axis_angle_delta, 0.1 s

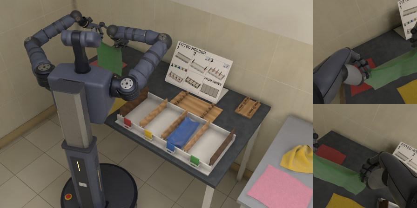R 529 -16 309, 12 25 -96, 91 -40 0, 1, tips 14 42 122, 23 58 125, 6 57 124, -10 43 56, -22 42 51. L 596 138 308, -11 -25 -96, -91 41 -1, 0, tips 15 -41 122, 23 -56 124, 6 -55 124, -10 -43 56, -22 -42 51. Base. Camera -1092 -614 1336, 74 15 -66, 22 -97 2

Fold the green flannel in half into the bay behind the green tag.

right position: -0.7 2.2 1.0; gripper: 0.0; thumb: 0.3 1.3 -0.5; index: -0.1 -0.8 -0.4; middle: 0.0 -0.9 -0.4; ring: 0.0 0.0 0.0; little: 0.1 -0.1 0.1
left position: -0.7 2.2 1.0; rotation: 0.41 0.79 -0.46 0.2; thumb: 0.2 -1.2 -0.5; index: -0.1 0.5 -0.2; middle: 0.0 0.5 -0.2; ring: 0.0 0.0 0.0; little: 0.1 0.1 0.1
base: 0.0 0.0 0.0
